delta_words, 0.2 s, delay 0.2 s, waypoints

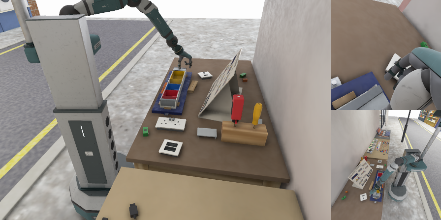R 124 608 1513, -6 99 10, 96 3 26, 42, tips 14 7 124, 15 86 126, 6 44 74. Base. Camera 688, -2 54 84, 100 3 0

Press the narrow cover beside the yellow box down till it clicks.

R left 2 down 8 near 1 tipright 1 close 2t501502501i500500500m500500500 B500500500
